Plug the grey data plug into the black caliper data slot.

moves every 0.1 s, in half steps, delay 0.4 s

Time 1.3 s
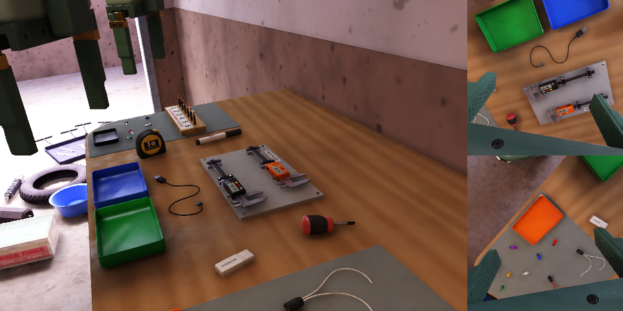C525 R454531342500600500523500597110e422474277 L458533424500600500524500597110e412496477

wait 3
L500502500
L501504498
L503506500502498501500
L503508500
R497498500 L504512498502498501500
L504514498502498501500e506506500
L506514500502496501500e511510496
L507516498502496501500e510510498
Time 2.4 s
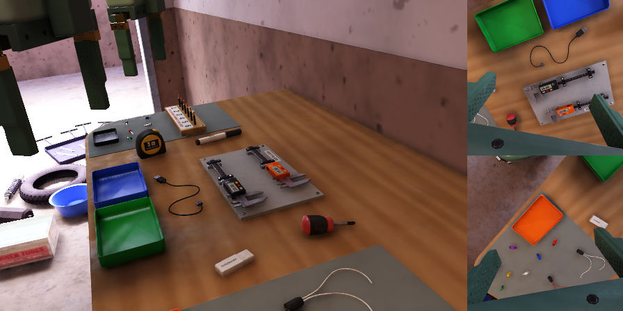C525 R455531342500600500523500597110e422474277 L459534424500600501523499597110e412496477

L507520498500496503500e507506498
L505522497500496503500e510510498
L505524497502496501500
L507526498503496503500
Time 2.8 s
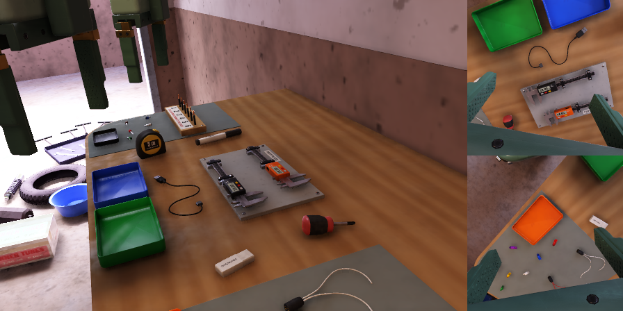C525 R454531342500600500523500597110e422474277 L460537424499600502521499598110e414497476

L507528498503496503500e514510496
L508532497500496503500e513518498
L505536497500494503500e511520499
L505538497500494503500e513514498
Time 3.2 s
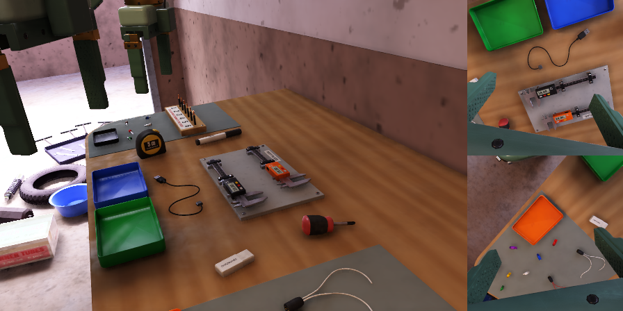C525 R454531342500600500523500597110e422474277 L461542423497600503518498598110e416499476

Re500500500 L505540497502494504500e511518496
L504544498502494504500e508524494
L501548498500494503500e505524497
L507552495500494500500e505526497
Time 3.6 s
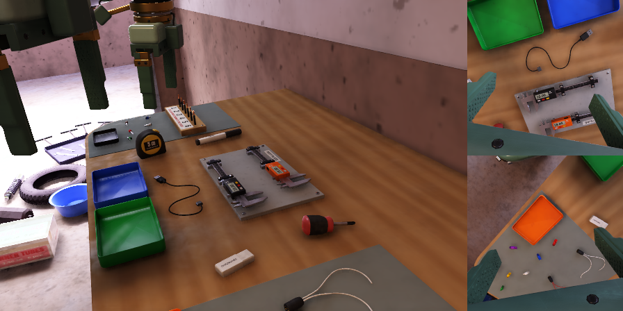C525 R454531342500600500523500597110e422474277 L463549422494600503515498599110e419502475

L526560488496494489500e507526495
L555564476493500475500
L580554469490510460500
L592540464488520450500e511510494
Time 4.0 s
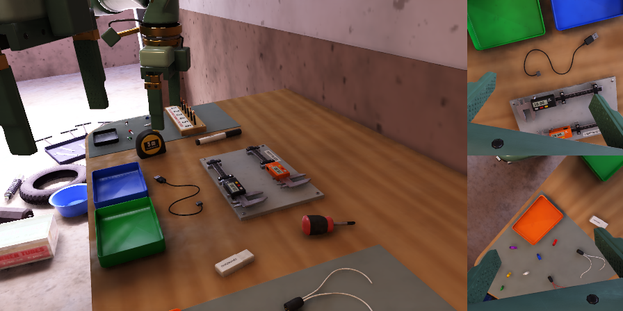C525 R454531342500600500523500597110e422474277 L464559422491599503511498599110e421507474

L596524459489528443500e507506495
L597512452490538441500e507508495
L589502443491546440500e507508495
L579494433494552437500e507510495
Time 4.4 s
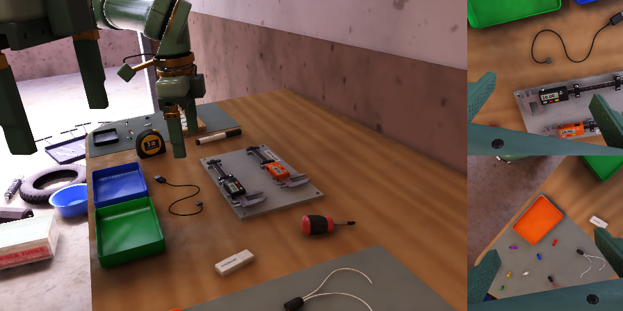C525 R454531342500600500523500597110e422474277 L477572416509600498513501599110e423511472

L564482423495558435500e507508495
L543476413496566438500e504512495
L520472406498572438500e504514495
L499470404500578436500e504510495
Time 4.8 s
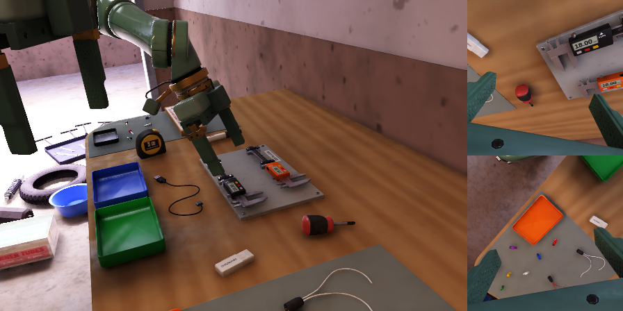C525 R454531342500600500523500597110e422474277 L496575406546588484539496592110e426513470

L478468409505582436500e501506498
L462462422511584433500e499498502
L450458441516584429500
L440456459522582426500
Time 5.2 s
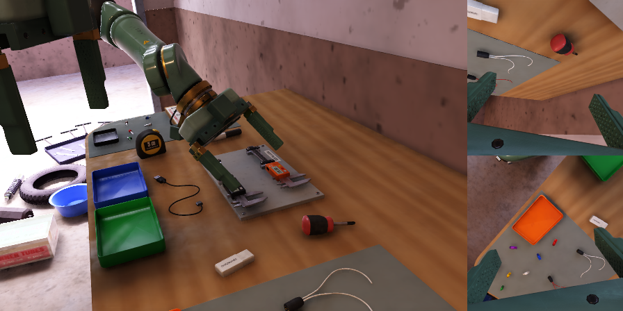C525 R454531342500600500523500597110e422474277 L504570388565562456571472565110e427515469

L433462471523580425500
L426472478523578430500
L424484481524576436500e492496506
L424494487524574442500e495502503
